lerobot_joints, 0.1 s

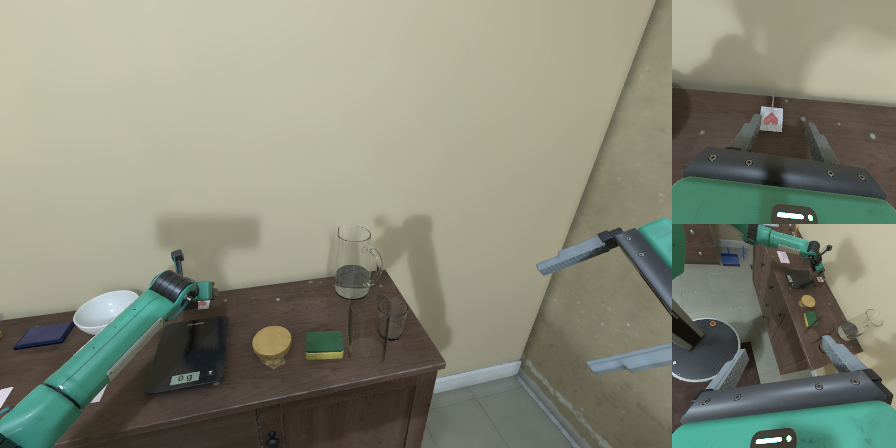R joints 72 29 -42 105 -72 89 -58, 510 -24 1214, -14 72 -67, 76 52 39, 110. L joints -4 53 17 88 -152 55 33, 549 769 871, 60 46 -66, 62 -78 2, 66. Torso joints 641. Camera 121 62 1466, 76 46 -45, 52 -85 1
{"right_j1.pos": 72.0, "right_j2.pos": 29.5, "right_j3.pos": -41.8, "right_j4.pos": 104.7, "right_j5.pos": -72.0, "right_j6.pos": 88.9, "right_j7.pos": -58.1, "right_grip.pos": 100, "left_j1.pos": -3.9, "left_j2.pos": 53.1, "left_j3.pos": 17.2, "left_j4.pos": 88.2, "left_j5.pos": -151.7, "left_j6.pos": 55.2, "left_j7.pos": 32.8, "left_grip.pos": 60, "t1.pos": 640.7}

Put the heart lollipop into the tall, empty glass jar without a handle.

{"right_j1.pos": 72.0, "right_j2.pos": 29.5, "right_j3.pos": -41.8, "right_j4.pos": 104.8, "right_j5.pos": -72.0, "right_j6.pos": 88.9, "right_j7.pos": -58.0, "right_grip.pos": 100, "left_j1.pos": -1.5, "left_j2.pos": 53.2, "left_j3.pos": 16.2, "left_j4.pos": 85.1, "left_j5.pos": -153.5, "left_j6.pos": 56.5, "left_j7.pos": 34.1, "left_grip.pos": 60, "t1.pos": 640.7}
